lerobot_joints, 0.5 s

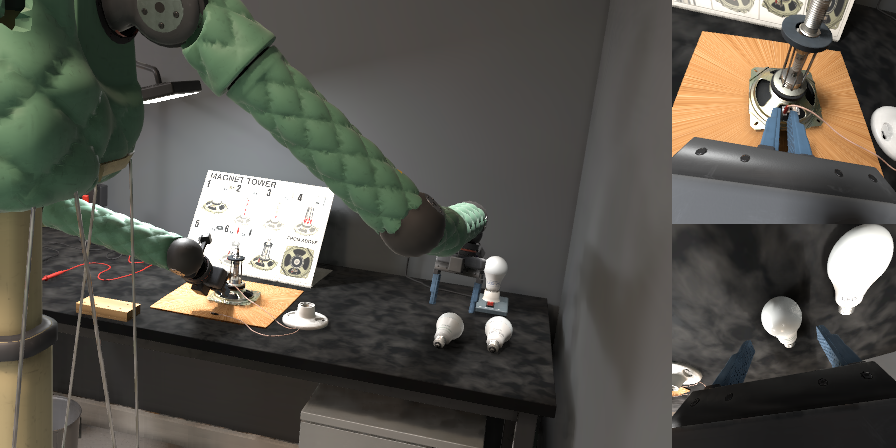R joints 17 48 -13 70 51 -98 6, 655 -715 91, -24 6 -97, -22 -97 0, 88. L joints 39 19 -95 96 -16 -69 91, 625 -136 39, 77 -17 -61, -21 -98 0, 11. Torso joints 931. Base. Camera -1024 -777 659, 95 21 -23, 23 -97 8
{"right_j1.pos": 16.7, "right_j2.pos": 47.9, "right_j3.pos": -12.9, "right_j4.pos": 70.0, "right_j5.pos": 51.0, "right_j6.pos": -97.8, "right_j7.pos": 6.5, "right_grip.pos": 80, "left_j1.pos": 39.1, "left_j2.pos": 18.6, "left_j3.pos": -94.8, "left_j4.pos": 95.7, "left_j5.pos": -16.1, "left_j6.pos": -68.9, "left_j7.pos": 90.8, "left_grip.pos": 10, "t1.pos": 930.8, "forward.pos": 0.0, "left.pos": 0.0, "turn_left.pos": 0.0}

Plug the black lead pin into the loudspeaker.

{"right_j1.pos": 16.6, "right_j2.pos": 47.9, "right_j3.pos": -12.9, "right_j4.pos": 70.1, "right_j5.pos": 51.1, "right_j6.pos": -97.9, "right_j7.pos": 6.5, "right_grip.pos": 80, "left_j1.pos": 39.7, "left_j2.pos": 19.7, "left_j3.pos": -95.7, "left_j4.pos": 100.5, "left_j5.pos": -14.2, "left_j6.pos": -72.5, "left_j7.pos": 88.5, "left_grip.pos": 22, "t1.pos": 930.5, "forward.pos": 0.0, "left.pos": 0.0, "turn_left.pos": 0.0}
